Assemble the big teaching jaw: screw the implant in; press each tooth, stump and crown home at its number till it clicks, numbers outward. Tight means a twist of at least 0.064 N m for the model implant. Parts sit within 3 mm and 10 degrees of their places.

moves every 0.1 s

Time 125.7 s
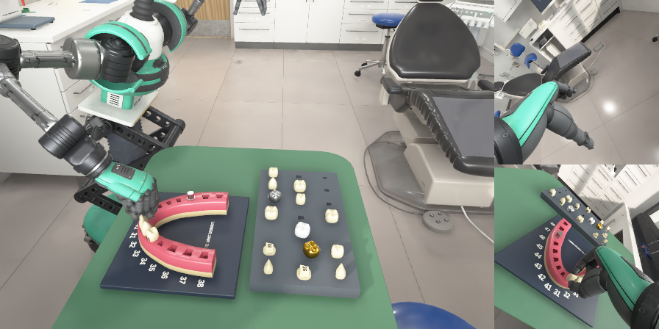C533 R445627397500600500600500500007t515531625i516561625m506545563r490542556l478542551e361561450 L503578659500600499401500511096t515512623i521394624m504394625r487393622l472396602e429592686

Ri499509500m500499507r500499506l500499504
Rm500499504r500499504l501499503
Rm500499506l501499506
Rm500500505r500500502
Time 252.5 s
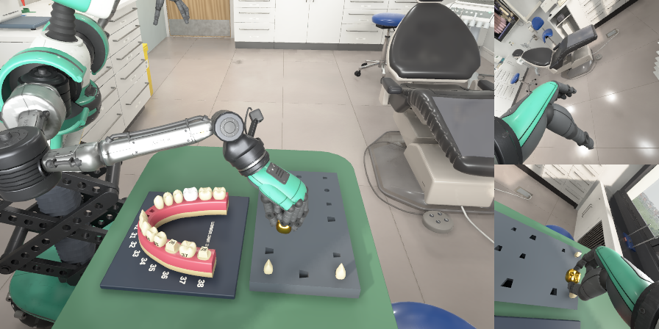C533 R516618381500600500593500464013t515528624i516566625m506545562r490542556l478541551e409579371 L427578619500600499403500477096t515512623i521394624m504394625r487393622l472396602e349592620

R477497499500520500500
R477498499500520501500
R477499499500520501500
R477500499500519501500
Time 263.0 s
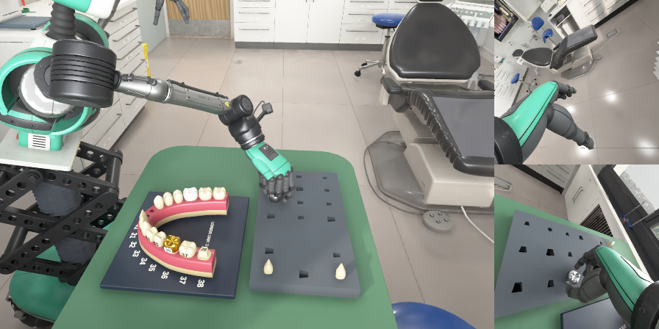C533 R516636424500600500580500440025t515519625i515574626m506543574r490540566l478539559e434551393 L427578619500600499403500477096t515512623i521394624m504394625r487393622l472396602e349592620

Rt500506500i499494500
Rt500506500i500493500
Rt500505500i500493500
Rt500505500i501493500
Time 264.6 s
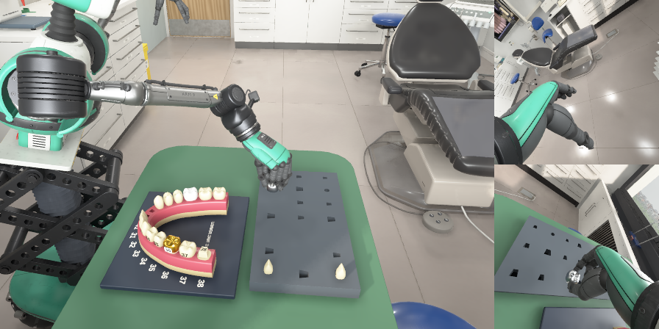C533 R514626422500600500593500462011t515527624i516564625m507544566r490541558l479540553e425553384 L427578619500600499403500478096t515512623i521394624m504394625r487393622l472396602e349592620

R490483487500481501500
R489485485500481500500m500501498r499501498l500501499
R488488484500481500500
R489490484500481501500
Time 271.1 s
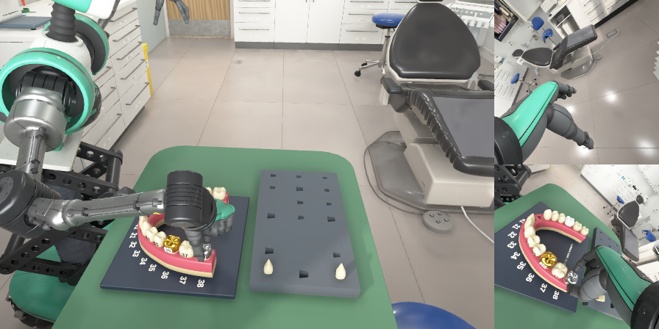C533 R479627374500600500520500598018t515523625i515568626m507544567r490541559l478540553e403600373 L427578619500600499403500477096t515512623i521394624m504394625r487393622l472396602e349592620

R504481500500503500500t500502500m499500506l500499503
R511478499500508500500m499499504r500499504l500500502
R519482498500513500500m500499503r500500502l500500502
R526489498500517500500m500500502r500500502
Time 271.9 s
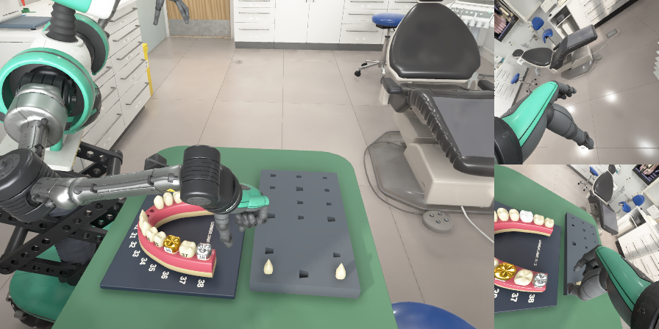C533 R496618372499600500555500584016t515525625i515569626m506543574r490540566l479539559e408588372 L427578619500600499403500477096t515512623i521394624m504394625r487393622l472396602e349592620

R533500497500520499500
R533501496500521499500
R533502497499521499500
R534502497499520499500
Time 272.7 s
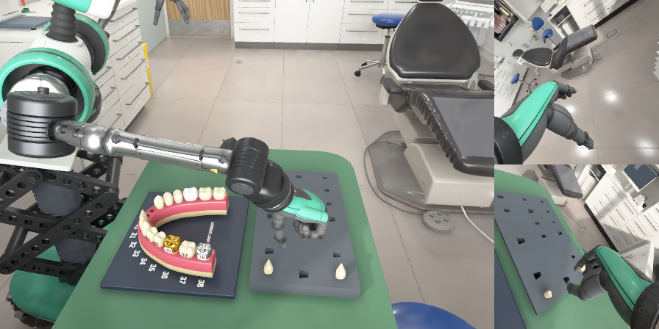C533 R522620369499600500591501541016t515525625i515569626m506543574r490540566l479539559e422564379 L427578619500600499403500477096t515512623i521394624m504394625r487393622l472396602e349592620

R533505497500520499500
R533507498499521499500
R532509498499521499500
R532511498499520499500e527506522
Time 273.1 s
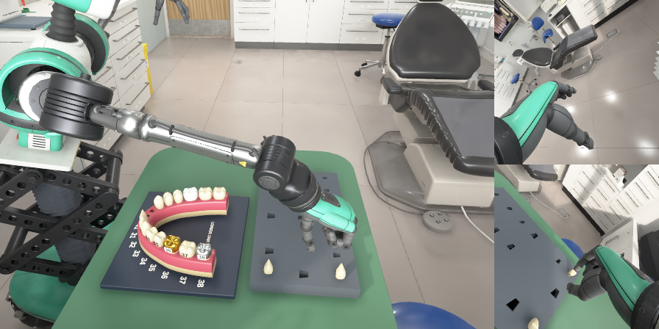C533 R534622368499600500599501517016t515525625i515569626m506543574r490540566l479539559e433561387 L427578619500600499403500477096t515512623i521394624m504394625r487393622l472396602e349592620

R527513498500518499500e525510520
R519514499500515499500e518508515
R511512499499510500500e511505509
R505505499499505500500
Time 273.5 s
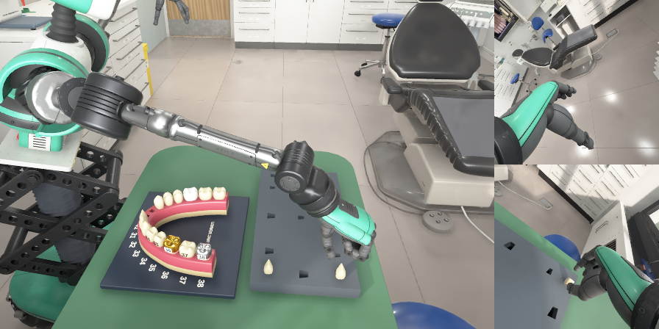C533 R543627367500600500600500493016t515525625i515569626m506543574r490540566l479539559e441565393 L428578619500600499403500477096t515512623i521394624m504394625r487393622l472396602e349593620

hold
hold
hold
hold
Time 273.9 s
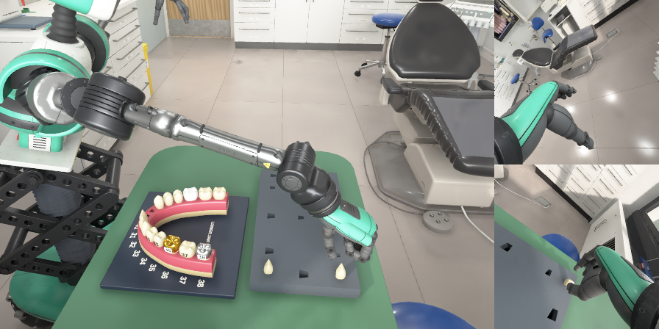C533 R544628367500600500600500491016t515525625i515569626m506543574r490540566l479539559e441565394 L427578619500600499403500477096t515512623i521394624m504394625r487393622l472396602e349593620

hold
R499501499
hold
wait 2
R499501498
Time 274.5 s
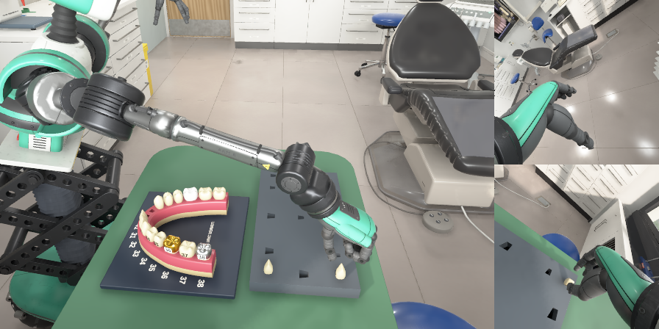C533 R544628367500600500600500491016t515525625i515569626m506543574r490540566l479539559e441565394 L427578619500600499403500477096t515512623i521394624m504394625r487393622l472396602e349593620

R498502495500501500500
R498504495
R499507497500502500500
R499512498
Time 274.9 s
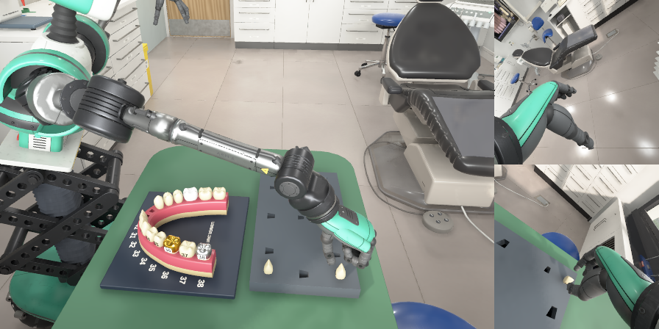C533 R543630365500600500599500490016t515525625i515569626m506543574r490540566l479539559e441566393 L427578619500600499403500477096t515512623i521394624m504394625r487393622l472396602e349593620

R499515499
R500514499
R500511500
hold
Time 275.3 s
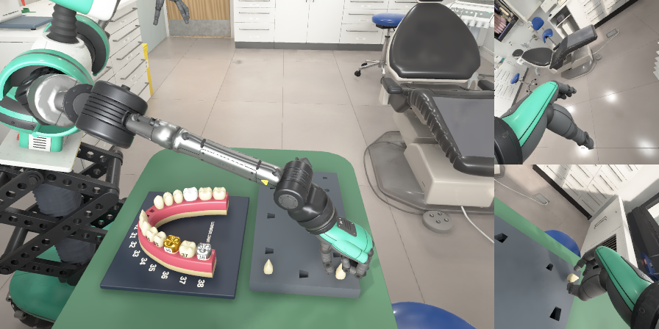C533 R543636365500600500599500489016t515525625i515569626m506543574r490540566l479539559e442569393 L427578619500600499403500477096t515512623i521394624m504394625r487393622l472396602e349593620

hold
hold
R500500500t500506500i500494500
hold
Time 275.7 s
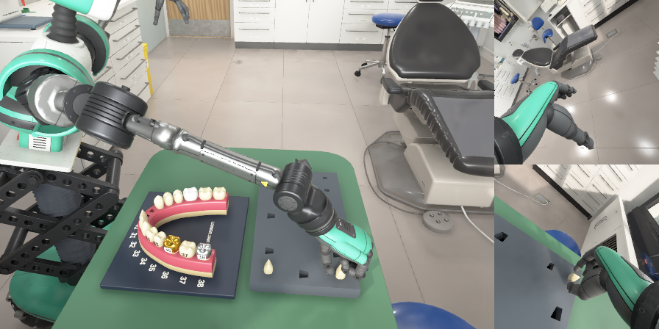C533 R543636365500600500599500489012t515528625i515566626m506543574r490540566l479539559e442569393 L427578619500600499403500477096t515512623i521394624m504394625r487393622l472396602e349593620

Rt500506500i500494500
Rt499505500i500494500
Rt499505500i500494500
Rt500500499i501493500
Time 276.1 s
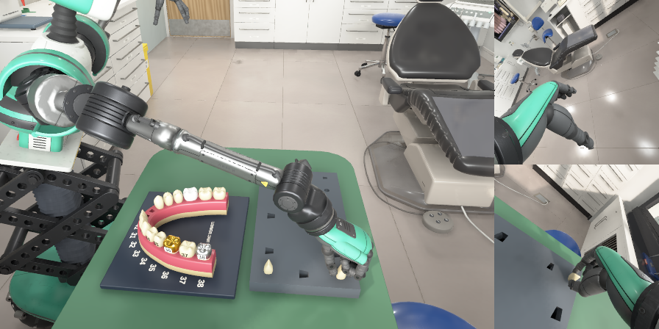C533 R543636365500600500599500489005t515532625i515561626m506543574r490540566l479539559e442569393 L427578619500600499403500477096t515512623i521394624m504394625r487393622l472396602e349593620

Rt501507498i501493498
Rt502514495i502487495m500500497r500500497l500501498
Rt503520493i503483492l501500497
Ri503484493m500500497r500500497l501501497
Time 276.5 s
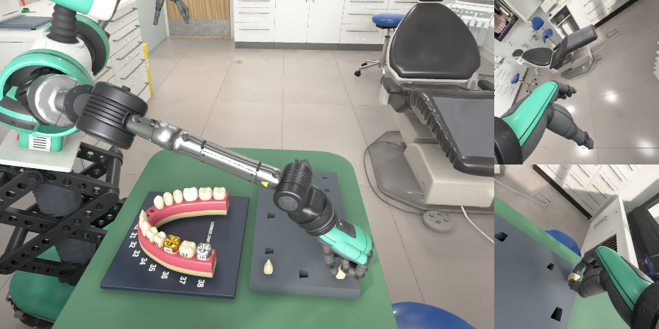C533 R543636365500600500599500489003t515533624i516559625m506544571r490540563l479539557e442569393 L427578619500600499403500477096t515512623i521394624m504394625r487393622l472396602e349593620

R500499499t502519494i503483494m500500497r500500497l501501498
R500497499m500500497r500500497l500500498
R500492500t502518494i503482493m500500497r500500497l500500498
R500485500
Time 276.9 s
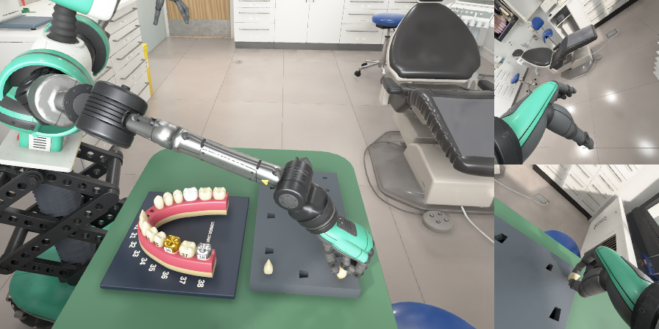C533 R543635365500600500599500489002t515534624i516559626m506544568r490540560l479540555e442568393 L427578619500600499403500477096t515512623i521394624m504394625r487393622l472396602e349593620

R499476500m500500497r500501497l500501498
R500466500
R500460500
R500459500500499500500m500500497r500501498l500501498
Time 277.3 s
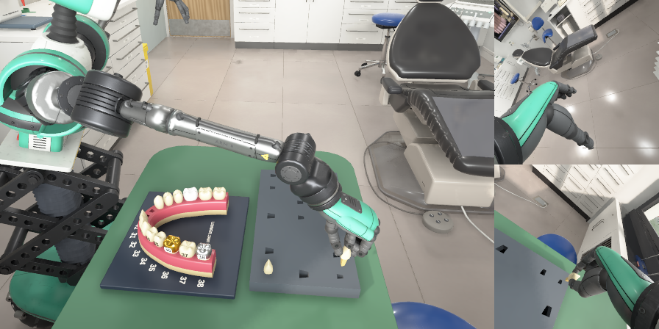C533 R543621365500600500599500489002t515534624i516559626m506544565r490541557l478541552e441564393 L427578619500600499403500477096t515512623i521394624m504394625r487393622l472396602e349593620

R499465500
R499474500500498500500
R500485500m500501499r499501499
R500494500
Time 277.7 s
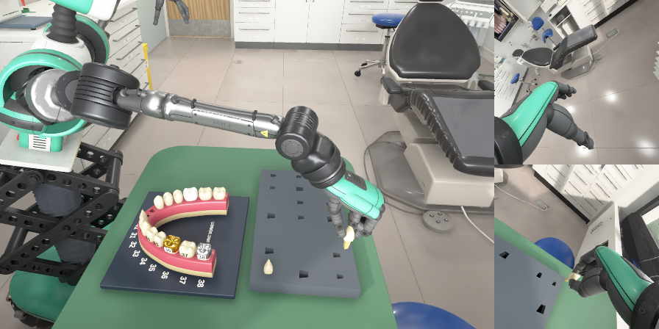C533 R543611365500600500600500491003t515534624i516559626m506545563r490542556l478542551e440561394 L427578619500600499403500477096t515512623i521394624m504394625r487393622l472396602e349593620

hold
hold
B496501500
B485504500
B470509499
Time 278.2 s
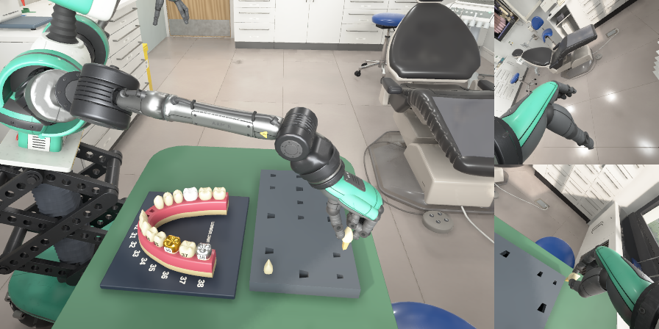C533 R543612365499600500600501491003t515534624i516559626m506545563r490542556l478542551e438561394 L427578619500600499403500477096t515512623i521394624m504394625r487393622l472396602e347593620

B457514498
B448517498
B446517499
B450516499
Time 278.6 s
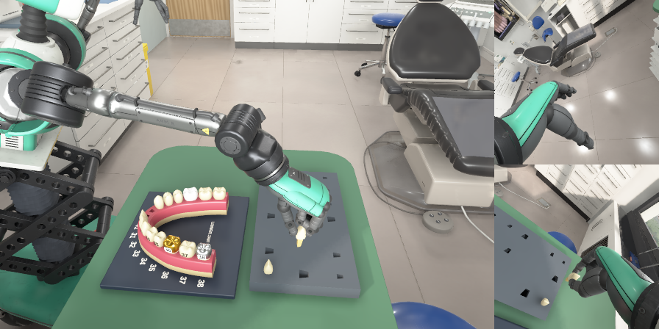C533 R519611366500600500600500491003t515534624i516559626m506545563r490542556l478542551e417561396 L405578621500600499402500478096t515512623i521394624m504394625r487393622l472396602e327593622

B459513499
B472509499
B487504499
R503502500
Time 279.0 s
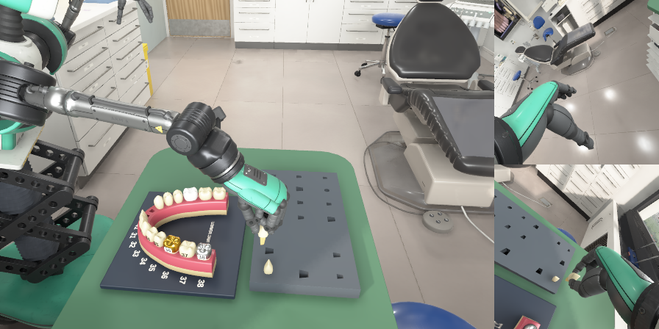C533 R506610367501600500600499490003t515534624i516559626m506545563r490542556l478542551e404561397 L392577621501600499402501478096t515512623i521394624m504394625r487393622l472396602e315593623

hold
hold
hold
hold
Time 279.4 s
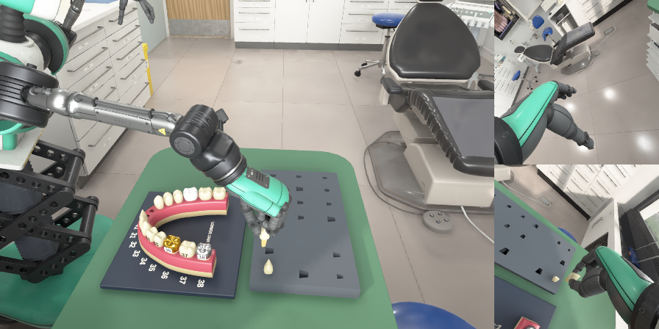C533 R506611366500600500600500490003t515534624i516559626m506545563r490542556l478542551e404561397 L393578621500600499402500478096t515512623i521394624m504394625r487393622l472396602e315593623

hold
hold
hold
hold
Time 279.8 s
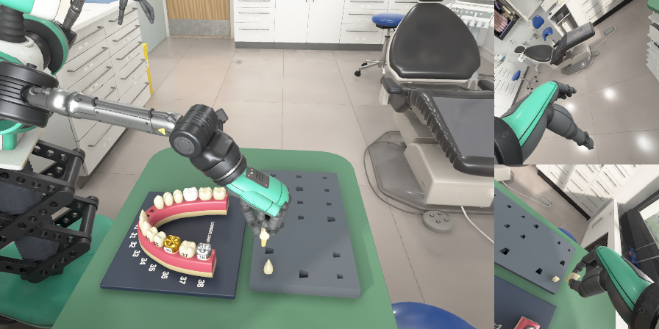C533 R507611366500600500600500490003t515534624i516559626m506545563r490542556l478542551e404561397 L393578621500600499402500478096t515512623i521394624m504394625r487393622l472396602e315593623

R498499501
R494499503500502500500t503517494r500501500
R488498507500503500500
R478497512500505500500
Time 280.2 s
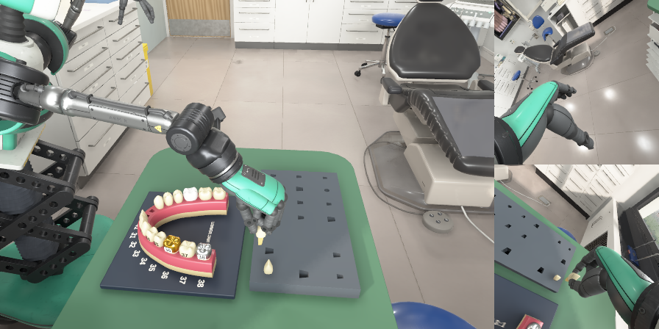C533 R505611368500600500599500488003t515534624i516559626m506545563r490543556l478542551e400557394 L393578621500600499402500478096t515512623i521394624m504394625r487393622l472396602e315593623

R469498517500507500500
R461499523500509500500
R457500528500511500500e458464495
R454500529500511501500e462458506
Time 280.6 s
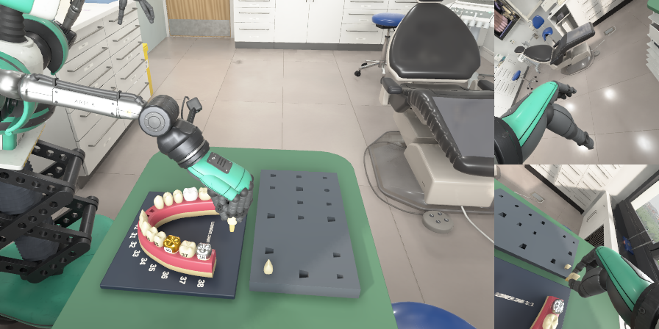C533 R493611376501600500598499479003t515534624i516559626m506545563r490543556l478542551e383546388 L393578621500600499402500478096t515512623i521394624m504394625r487393622l472396602e315593623

R452500528500512501500e466457515
R452499528500512501500e466466513
R452500528500512501500e465478507
R453500529500512501500e465489499
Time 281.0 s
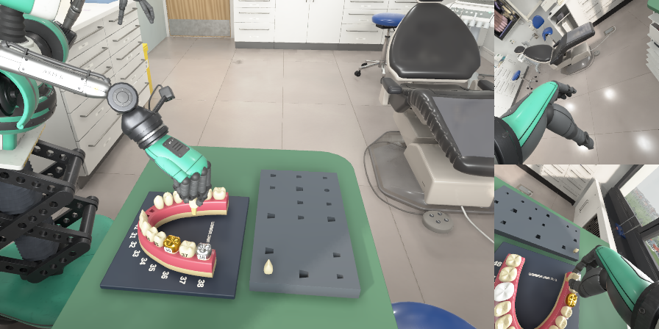C533 R472611390501600500592499462003t515534624i516559626m506545563r490543556l478542551e369531393 L393578621500600499402500478096t515512623i521394624m504394625r487393622l472396602e315593623

R453501529500512501500e466498493
R454502529500511501500e468506489
R457505527500510501500e473513486
R467512521500509502500e485519484
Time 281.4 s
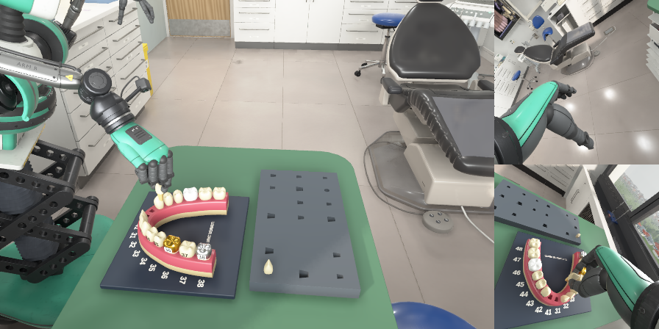C533 R453612402501600500585499448003t515534624i516559626m506545563r490543556l478542551e355533389 L393578621500600499402500478096t515512623i521394624m504394625r487393622l472396602e315593623

R479519514499506502500e497516487
R490521507499503501500e505510492
R497517502e507504496
R499509499
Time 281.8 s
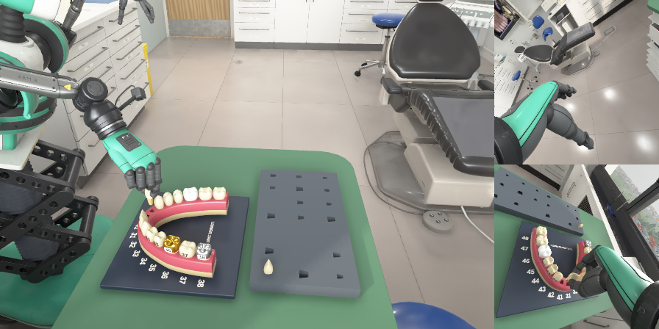C533 R447618406501600500582499443003t515534624i516559626m506545563r490543556l478542551e355537385 L393578621500600499402500478096t515512623i521394624m504394625r487393622l472396602e315593623

hold
R500500500
hold
R500501500
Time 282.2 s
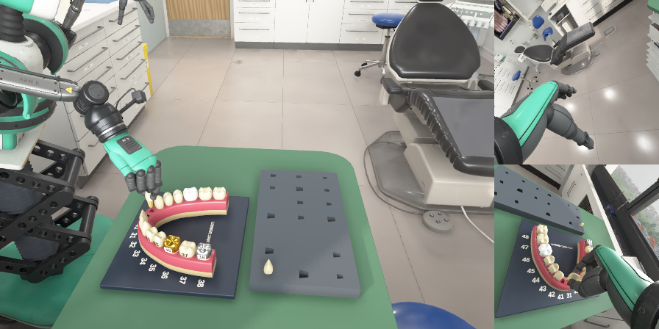C533 R447620406500600500582500443003t515534624i516559626m506545563r490543556l478542551e355538385 L393578621500600499402500478096t515512623i521394624m504394625r487393622l472396602e315593623

R500505500500501500500
R500510501500502500500
R500511501
R500508500
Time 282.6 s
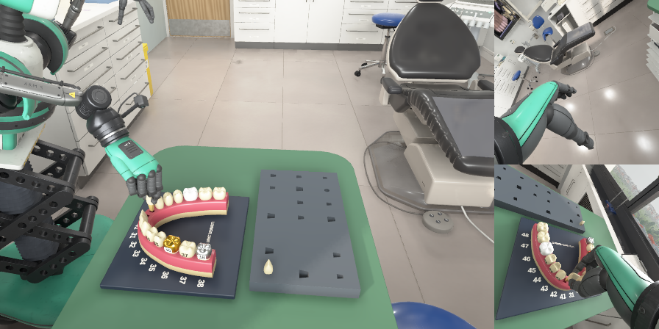C533 R447623406500600500581500442003t515534624i516559626m506545563r490543556l478542551e357539384 L393578621500600499402500478096t515512623i521394624m504394625r487393622l472396602e315593623

R500505500
R500504500
R500503500
hold
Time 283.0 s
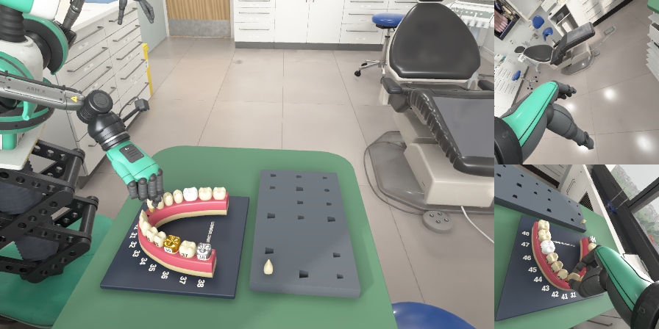C533 R447625406500600500581500442003t515534624i516559626m506545563r490543556l478542551e358540384 L393578621500600499402500478096t515512623i521394624m504394625r487393622l472396602e315593623

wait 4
R500499500
hold
hold
hold
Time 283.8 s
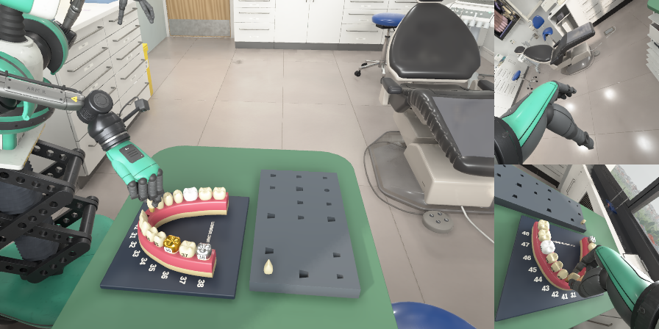C533 R447625406500600500581500442003t515534624i516559626m506545563r490543556l478542551e358539384 L393578621500600499402500478096t515512623i521394624m504394625r487393622l472396602e315593623

R500504500
R499508500
R499510500
R499510500
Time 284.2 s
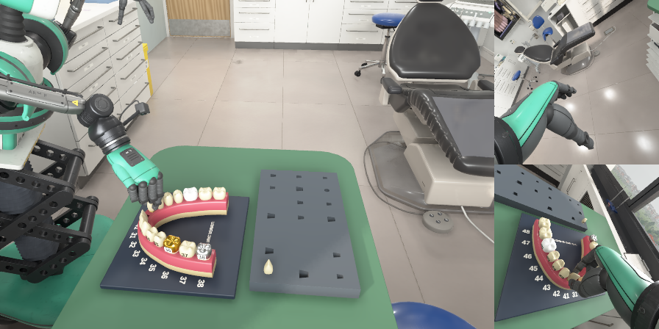C533 R447628406500600500581500442003t515533624i516558626m506545563r490543556l478542551e359540383 L393578621500600499402500478096t515512623i521394624m504394625r487393622l472396602e315593623

R500510500
R500510499
R500512499
R500514499
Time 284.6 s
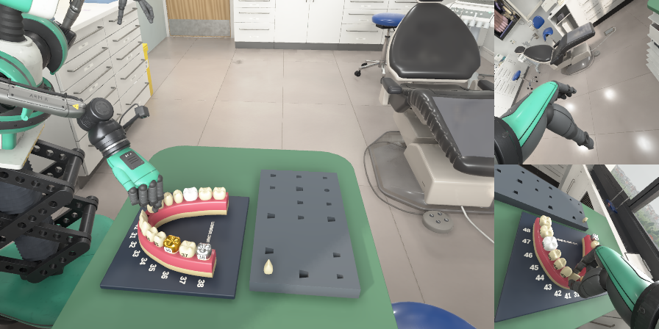C533 R447629407501600499581499442004t515532624i516558625m506545563r490543556l478542551e360542383 L392578622500600499402500478096t515512623i521394624m504394625r487393622l472396602e315593623

R500514499
R500513499
R500509499
R500505499
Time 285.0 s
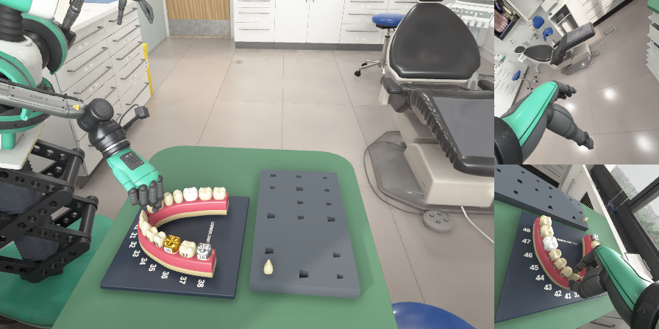C533 R447629407501600499581499442004t515532624i516557625m506545563r490543556l478542551e360542383 L392578622500600499402500478096t515512623i521394624m504394625r487393622l472396602e315593623

R500501499
R500498499
R500497500
Rt501520494
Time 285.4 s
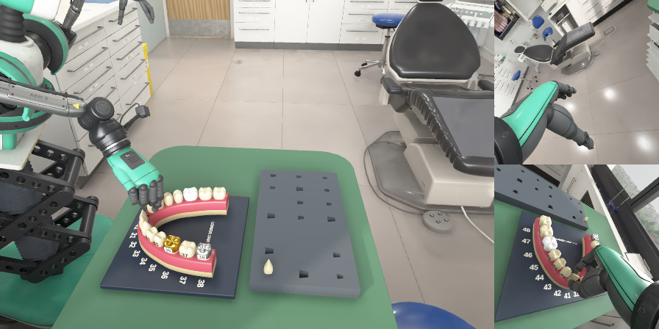C533 R447629406500600500581500442004t516532624i516557625m506545563r490543556l478542551e360541383 L393578621500600499402500478096t515512623i521394624m504394625r487393622l472396602e315593623

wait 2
Rt501515496i502488496
Rt501505499i501496499
Rt500499500i500501500
Rt500499500
Rt500499499i500502499
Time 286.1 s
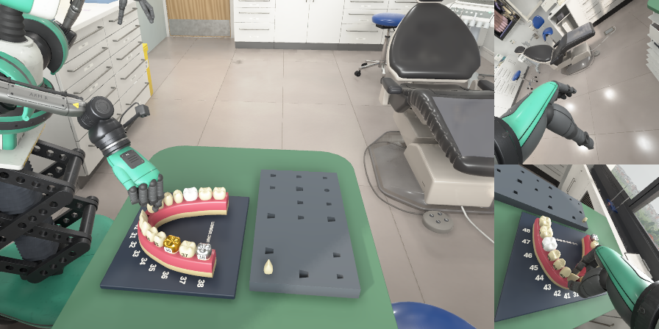C533 R447629406500600500581500442006t515530625i516559625m506545563r490543556l478542551e360541383 L393578621500600499402500478096t515512623i521394624m504394625r487393622l472396602e315593623

Rt500498500i499502500
Rt500495499i499506500m500500502r500499501l500499501
Rt500494500i499508501r500499502
Rt500497500m500499507r500498506l501498505
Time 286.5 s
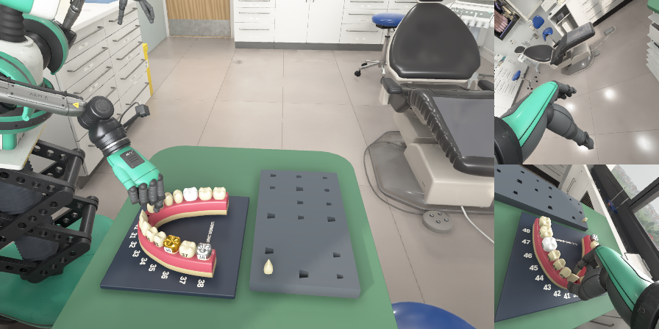C533 R447628406500600500581499442014t515526624i515565625m506545564r490542557l478541552e360541383 L393578621500600499402500478096t515512623i521394624m504394625r487393622l472396602e315593623

Ri500504500m500497506r500499504l501499503
Rm500499506r500499507l501499505
Rm500500505l500499504
R500499500r500499503l500500504
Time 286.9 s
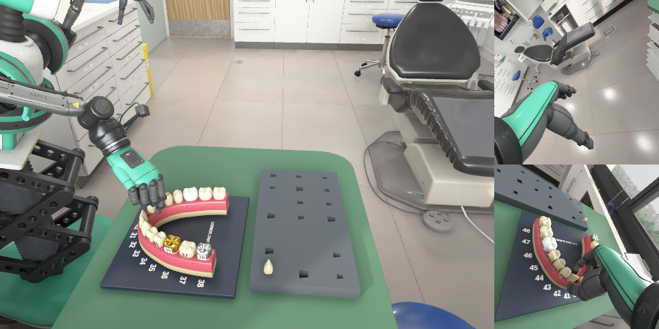C533 R447628406500600500581500442016t515525625i515569625m507543572r490541564l479539558e360541383 L393578621500600499402500478096t515512623i521394624m504394625r487393622l472396602e315593623

R500492500r500500502l500500502
R501484499r500500501
R507477495500498500500
R516476490500496500500e496495503
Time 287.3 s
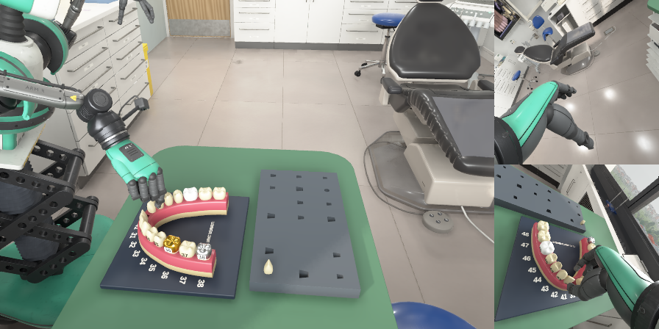C533 R448623406500600499582499443016t515525625i515569625m507543574r490540566l478539560e357539384 L393578621500600499402500478096t515512623i521394624m504394625r487393622l472396602e315593623

R530482482501493500500e507503499
R542491475500490501500
R549497471500489501500
R550500470500488500500
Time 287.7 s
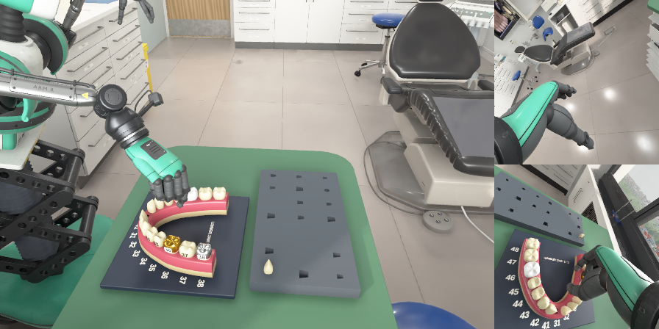C533 R461618398499600500587500451016t515525625i515569625m507543574r490540566l478539560e364544382 L393578621500600499402500478096t515512623i521394624m504394625r487393622l472396602e315593623

R550501471500488499500
R550502472500488499500e532533495
R547504472500489499500e535524502
R545505473500490499500e536512510
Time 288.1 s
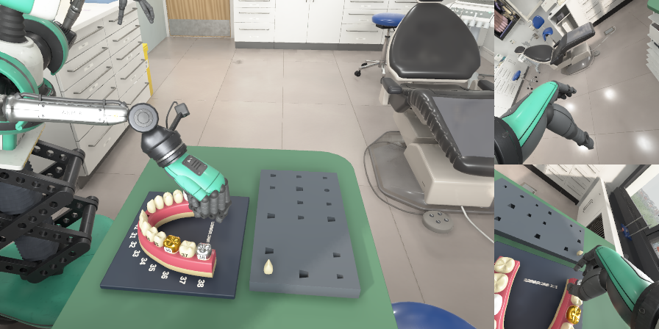C533 R481619386499600500594501466016t515525625i515569625m507543574r490540566l478539560e377556380 L393578621500600499402500478096t515512623i521394624m504394625r487393622l472396602e315593623

R544505474500490499500e539506516
R544508475500490499500e545506523
R543510477500490499500e545513526
R540513480499491498500e545523526
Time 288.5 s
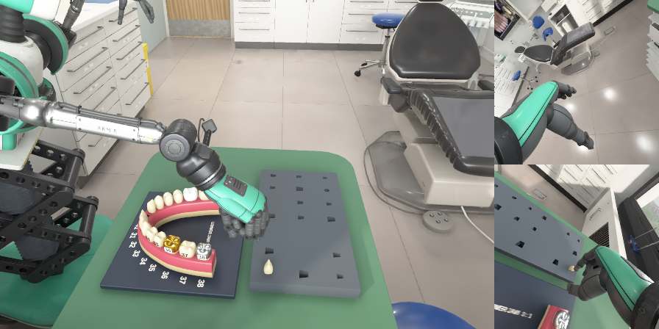C533 R498621375499600501598501479016t515525625i515569625m507543574r490540566l478539560e394559388 L393578621500600499402500478096t515512623i521394624m504394625r487393622l472396602e315593623

R531515485500492498500e537526523
R519516491500495499500
R509511496500497499500
R504505499
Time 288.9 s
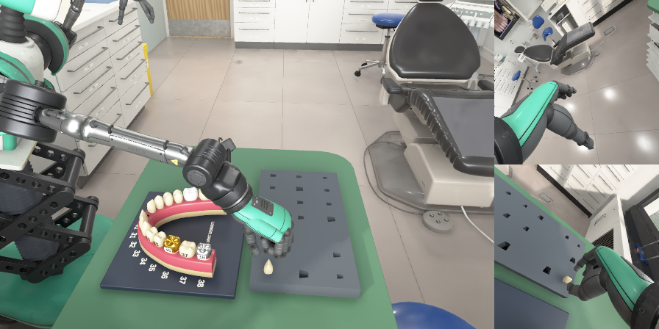C533 R509627369499600500599501489016t515525625i515569625m507543574r490540566l478539560e406568396 L393578621500600499402500478096t515512623i521394624m504394625r487393622l472396602e315593623

R501501499
R500500500
hold
R500503499
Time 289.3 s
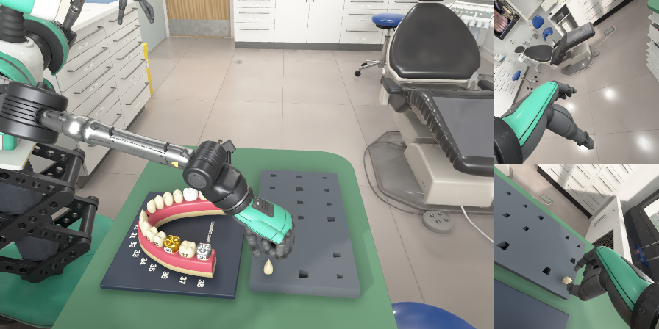C533 R509628369500600500599500489016t515525625i515569625m507543574r490540566l478539560e406569396 L393578621500600499402500478096t515512623i521394624m504394625r487393622l472396602e315593623

R499506498
R499511498
R500516499
R500516499
